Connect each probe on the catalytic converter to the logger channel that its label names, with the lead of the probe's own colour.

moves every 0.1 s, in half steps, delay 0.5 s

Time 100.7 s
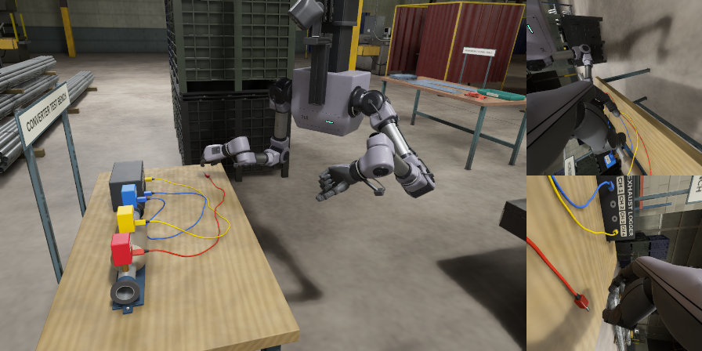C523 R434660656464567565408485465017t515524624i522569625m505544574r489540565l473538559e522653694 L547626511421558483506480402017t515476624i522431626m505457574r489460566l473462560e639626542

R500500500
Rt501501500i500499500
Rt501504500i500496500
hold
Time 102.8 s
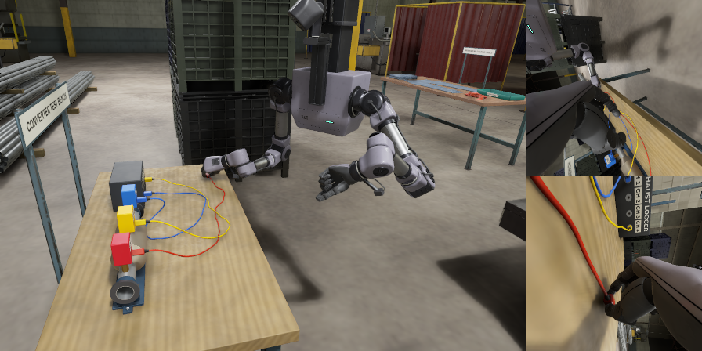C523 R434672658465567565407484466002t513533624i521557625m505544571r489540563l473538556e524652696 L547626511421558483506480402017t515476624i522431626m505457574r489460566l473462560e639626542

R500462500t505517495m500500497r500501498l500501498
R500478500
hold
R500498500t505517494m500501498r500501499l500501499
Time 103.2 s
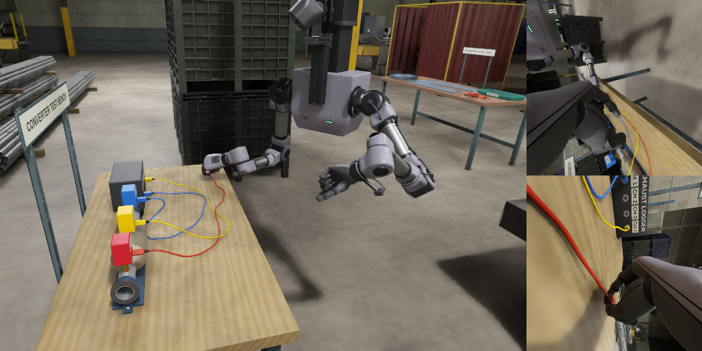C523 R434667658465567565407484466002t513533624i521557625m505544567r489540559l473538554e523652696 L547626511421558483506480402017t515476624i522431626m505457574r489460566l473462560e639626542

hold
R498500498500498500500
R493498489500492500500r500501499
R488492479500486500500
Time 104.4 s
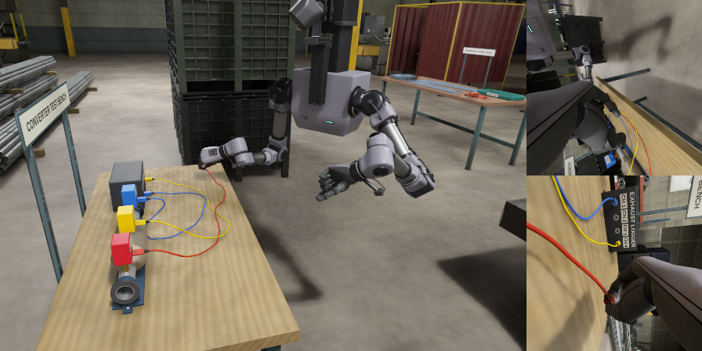C523 R428658648452568556416484448002t514534624i521558625m505545562r488543555l472540551e517653695 L547626511421558483506480402017t515476624i522431626m505457574r489460566l473462560e639626542

R468498451498464500500
R468500451498464500500
R468504453496464500500
R466506451496464500500
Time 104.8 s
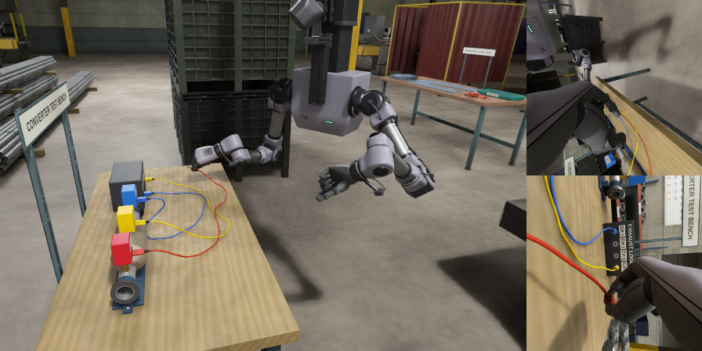C523 R420656637440568541433484428002t514534624i521558625m505545562r488543555l472540551e509651697 L547626511421558483506480402017t515476624i522431626m505457574r489460566l473462560e639626542

R466506453498466502500
R466508451498464500500t506517494
R468510451498464500500
R466510453498464500500
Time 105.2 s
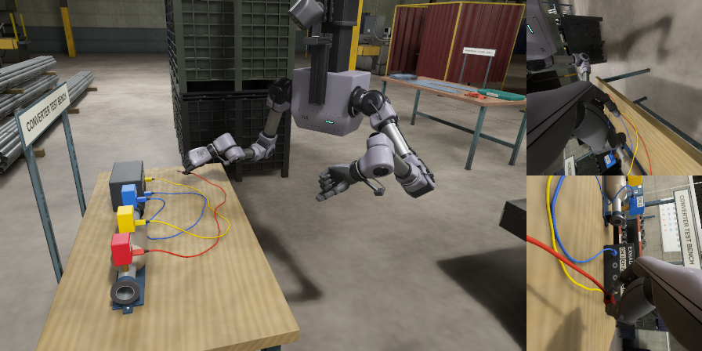C523 R413656626431568524454484413002t514534624i521558625m505545562r488543555l472540551e499648700 L547626511421558483506480402017t515476624i522431626m505457574r489460566l473462560e639626542

R464512453498464500500
R464512453498466500500
R461512461498474500500
R458510471498482500500
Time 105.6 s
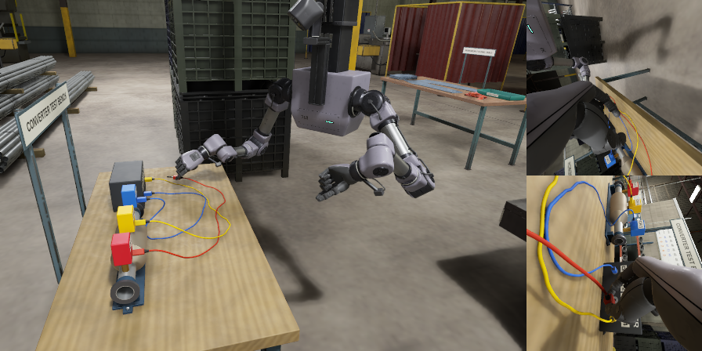C523 R405657615427569504478482404002t515534624i521558625m505545562r488543555l472540551e490645699 L547626511421558483506480402017t515476624i522431626m505457574r489460566l473462560e639626542

R461506481
R469502487
R485502493
R494502498
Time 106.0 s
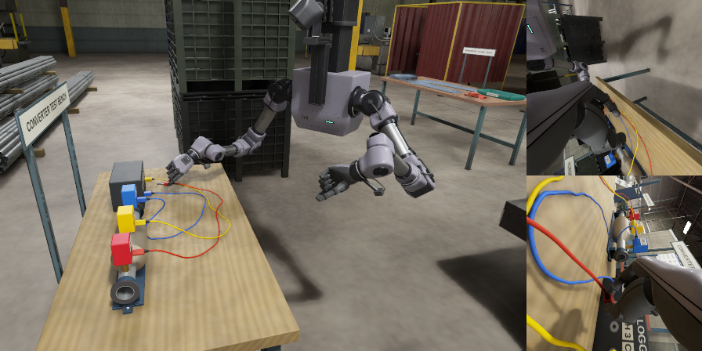C523 R398660604428568485503481402003t516533624i521558625m505545562r488543555l472540551e481642694 L547626511421558483506480402017t515476624i522431626m505457574r489460566l473462560e639626542

hold
hold
R500500502500498500500
R498500502500494500500
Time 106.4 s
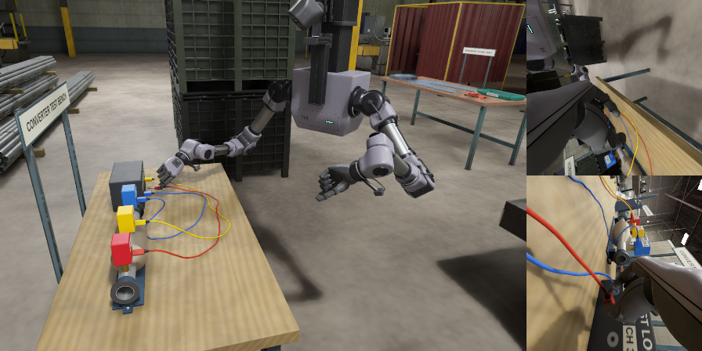C523 R390661600429568480508480402003t516533624i521558625m505545562r488543555l472540551e477641689 L547626511421558483506480402017t515476624i522431626m505457574r489460566l473462560e639626542

R494498502500490498500
R490498499
R488498497
R490500497
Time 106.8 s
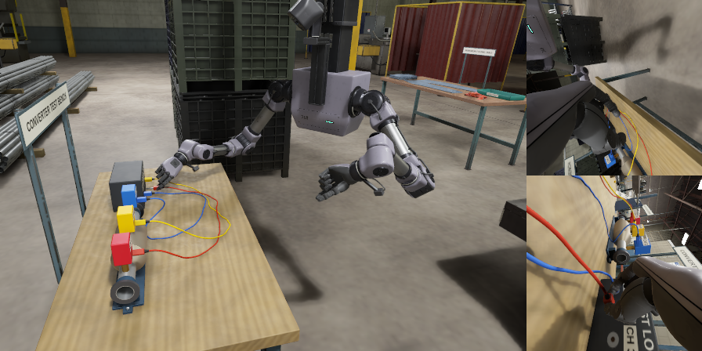C523 R390661600429568480509480402003t516533624i521558625m505545562r488543555l472540551e477641690 L547626511421558483506480402017t515476624i522431626m505457574r489460566l473462560e639626542

R492500497
R490500497
R488500497t503517494
R488500497
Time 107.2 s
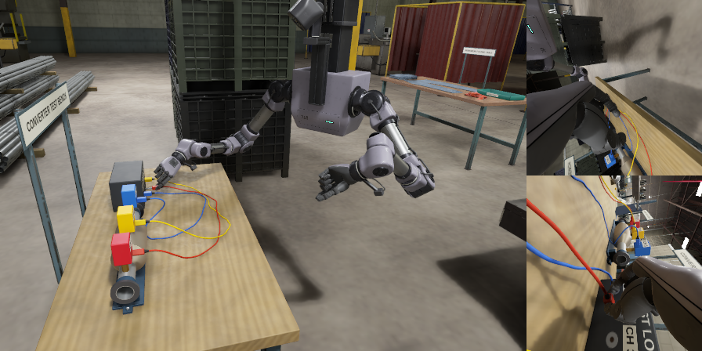C523 R388661600431569477513480403003t516533624i521558625m505545562r488543555l472540551e474639690 L547626511421558483506480402017t515476624i522431626m505457574r489460566l473462560e639626542

R488500497
R488500497
R488498497
hold
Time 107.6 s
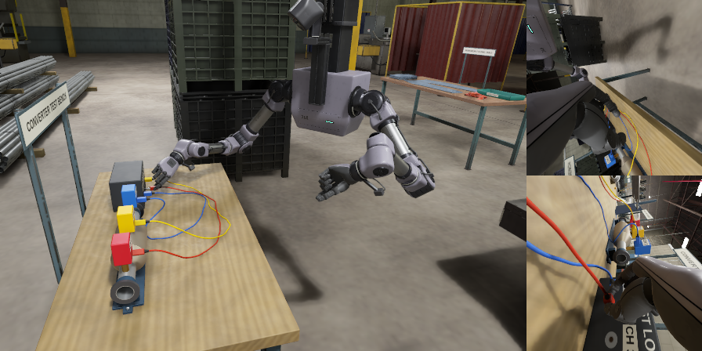C523 R386661599431569477513480403003t515533624i521558625m505545562r488543555l472540551e473639688 L547626511421558483506480402017t515476624i522431626m505457574r489460566l473462560e639626542

R496500500
hold
hold
R488498497t504520493i498479490
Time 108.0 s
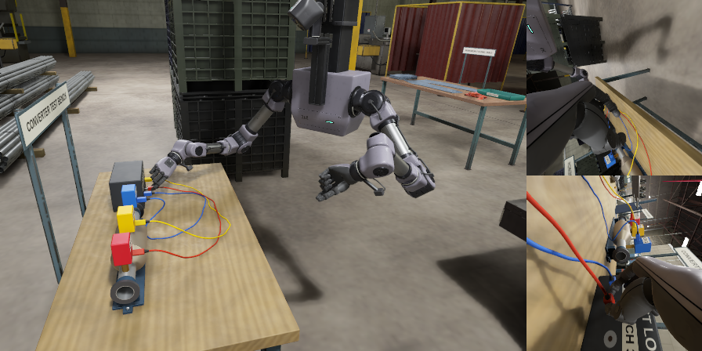C523 R384661598431569477513480403002t515534624i521558625m505545562r488543555l472540551e472638687 L547626511421558483506480402017t515476624i522431626m505457574r489460566l473462560e639626542

R478496494t506530486i498469482m500500501r500500501
Rt506532485i498468481
R488496499500500502500t506533484i498468481
hold
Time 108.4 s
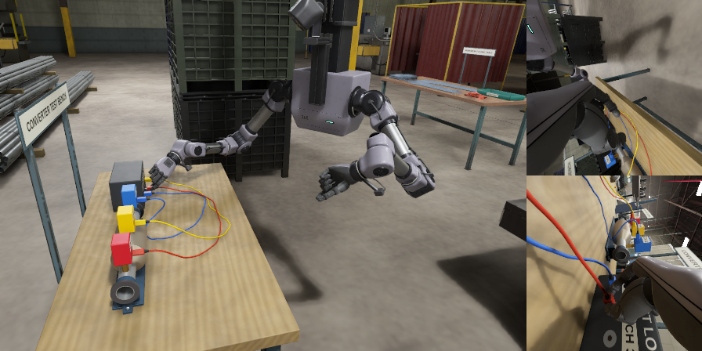C523 R383661598431569477513480403002t515534624i521558625m505545562r488543555l472540551e472638686 L547626511421558483506480402017t515476624i522431626m505457574r489460566l473462560e639626542

hold
R484496495
R478496494
R480496494
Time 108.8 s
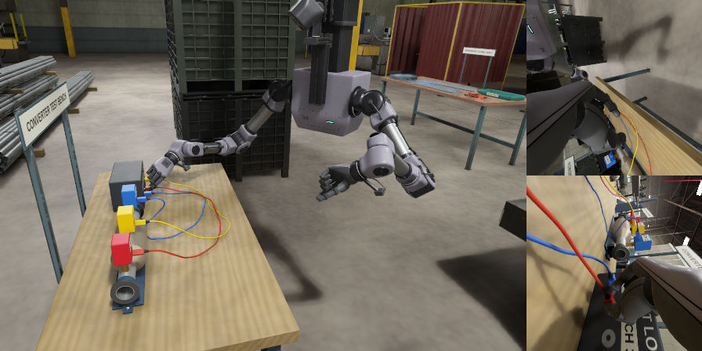C523 R381661598431569477513480403002t515534624i521558625m505545563r488543556l472540551e470638685 L547626511421558483506480402017t515476624i522431626m505457574r489460566l473462560e639626542

hold
hold
R492496497
R500498498
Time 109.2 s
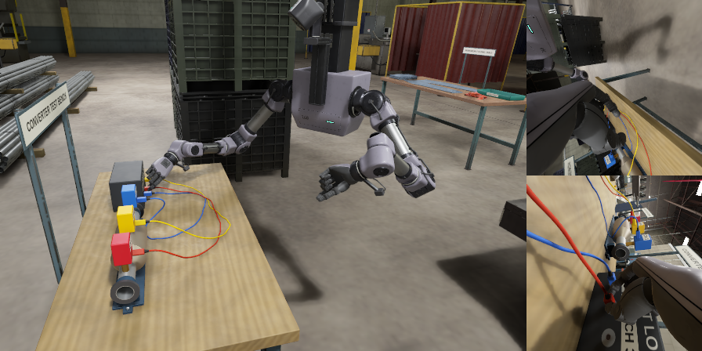C523 R380661597431569477513480403001t515534624i521557625m505545563r488543556l472540551e470638683 L547626511421558483506480402017t515476624i522431626m505457574r489460566l473462560e639626542

R500498498
hold
hold
R502500496
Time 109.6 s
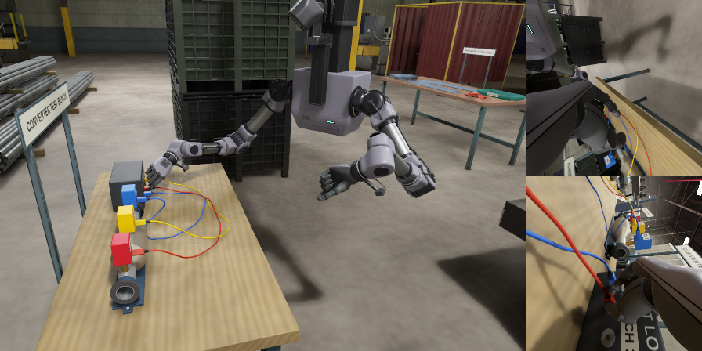C523 R380661597431569477513481403001t515534623i521558625m505545563r488543556l472540551e470638683 L547626511421558483506480402017t515476624i522431626m505457574r489460566l473462560e639626542

R506500496
hold
hold
hold
R504500496t504517494i498482492
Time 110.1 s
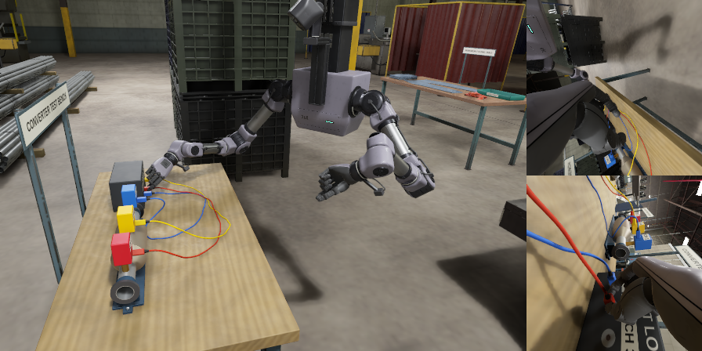C523 R381661597431569477513480403001t514534623i521557625m505545563r488543556l472540551e470638684 L547626511421558483506480402017t515476624i522431626m505457574r489460566l473462560e639626542

R502500496t501500500i500499500
Rt500499500i500501500
hold
Rt500501500i500501500
Rt500501500i500501500
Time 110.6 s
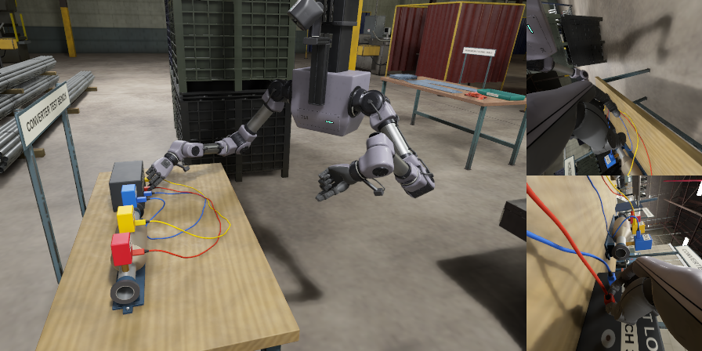C523 R381661597430568477513481403002t513534623i521557625m505545563r488543556l472540551e471638684 L547626511421558483506480402017t515476624i522431626m505457574r489460566l473462560e639626542

R502500500t501497499i501505500
Rt502493499i501509500m500499505r500498504l500499504
Rt503492500m500500506r500498506l501498505
Rt501495500m500500506r500498507l501498506
R502496500t500499501i500502500m500500506r500499506l500499504
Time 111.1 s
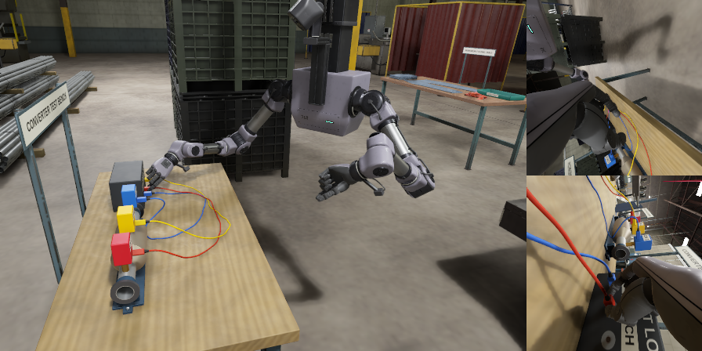C523 R381661597431568477513480403006t513531624i521559625m505545563r488543556l472540551e471638683 L547626511421558483506480402017t515476624i522431626m505457574r489460566l473462560e639626542

R508480503m500499505l500500503
R517458507i500501500l500500502
R535436513r500500501
R549422516m500500501
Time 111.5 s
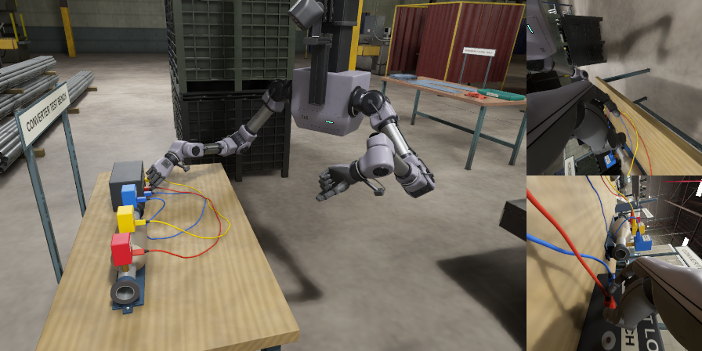C523 R381661597431568477513480403017t515523624i522568625m505544569r489540562l473538556e471638684 L547626511421558483506480402017t515476624i522431626m505457574r489460566l473462560e639626542

R559418517
R563422515
R553440512
R539458509
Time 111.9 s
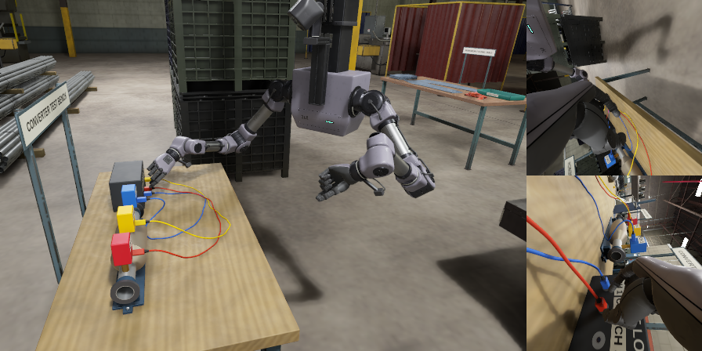C523 R385653598431568477513480403017t515524624i522569625m505543574r489540566l473538559e470637689 L547626511421558483506480402017t515476624i522431626m505457574r489460566l473462560e639626542

R520478504
hold
R500498500
hold
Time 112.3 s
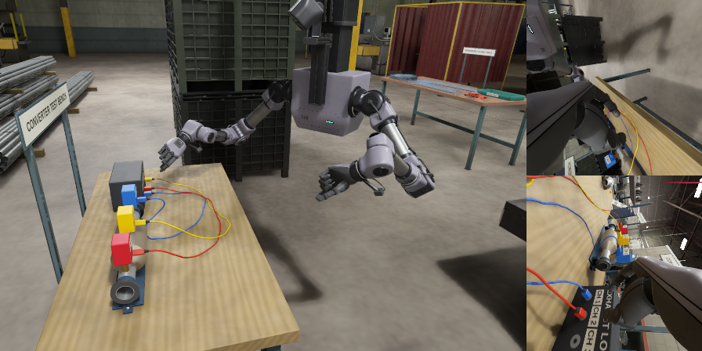C523 R397638601431568477513480403017t515524624i522569625m505543574r489540566l473538559e469632699 L547626511421558483506480402017t515476624i522431626m505457574r489460566l473462560e639626542

hold
hold
hold
hold
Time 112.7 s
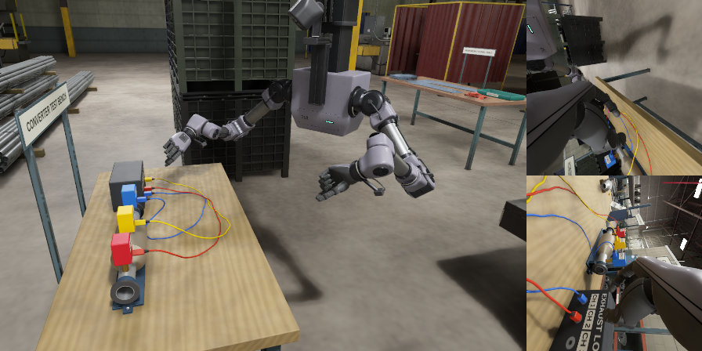C523 R401634602431568477513480403017t515524624i522569625m505543574r489540566l473538559e467628704 L547626511421558483506480402017t515476624i522431626m505457574r489460566l473462560e639626542

hold
hold
hold
hold
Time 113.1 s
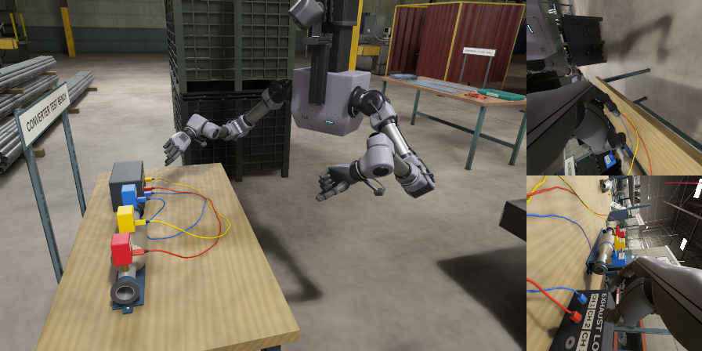C523 R401634602431568477513480403017t515524624i522569625m505543574r489540566l473538559e467627704 L547626511421558483506480402017t515476624i522431626m505457574r489460566l473462560e639626542

hold
hold
hold
hold
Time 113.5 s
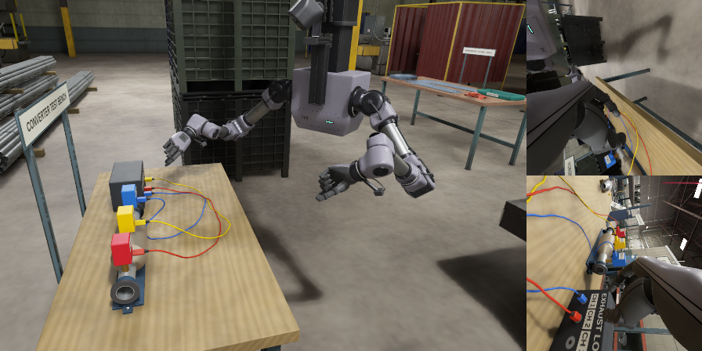C523 R401634602431568477513480403017t515524624i522569625m505543574r489540566l473538559e467627704 L547626511421558483506480402017t515476624i522431626m505457574r489460566l473462560e639626542

done
